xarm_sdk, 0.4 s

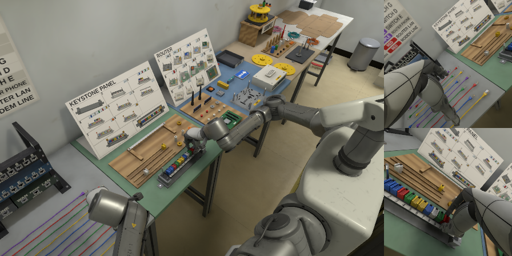R 598 -78 57, 1 0 -100, 100 -2 1, 10, tips 15 31 134, 18 66 135, 7 49 68, -11 46 60. L 563 397 191, -1 0 -100, -98 20 1, 104, tips 9 10 133, 25 -112 135, 6 -113 135, -11 -113 131. Base. Camera 122 562 995, 43 -57 -71, -77 -64 5
right.set_servo_cartesian([597.6, -78.3, 57.3, 179.7, 0.0, 89.1])
right.set_gripper_position(84)
right.move_thumb(15.3, 30.9, 134.1)
right.move_index(17.8, 66.0, 135.5)
right.move_middle(6.8, 48.7, 67.8)
right.move_ring(-10.7, 46.2, 60.3)
left.set_servo_cartesian([562.9, 397.3, 191.2, 179.7, -0.2, -101.8])
left.set_gripper_position(850)
left.move_thumb(8.8, 10.0, 133.1)
left.move_index(24.9, -112.4, 134.9)
left.move_middle(6.5, -112.6, 135.3)
left.move_ring(-11.4, -113.2, 131.3)
base.move(0.0, 0.0, 0.0)

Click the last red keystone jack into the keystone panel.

right.set_servo_cartesian([609.8, -61.9, 99.1, 179.5, 0.0, 89.1])
right.set_gripper_position(165)
right.move_thumb(14.3, 25.3, 134.2)
right.move_index(16.8, 74.6, 135.5)
right.move_middle(6.8, 47.5, 74.6)
right.move_ring(-10.7, 43.5, 67.2)
left.set_servo_cartesian([562.4, 397.2, 191.3, 179.7, -0.1, -101.8])
left.move_thumb(8.8, 9.9, 133.1)
left.move_index(24.9, -112.5, 134.8)
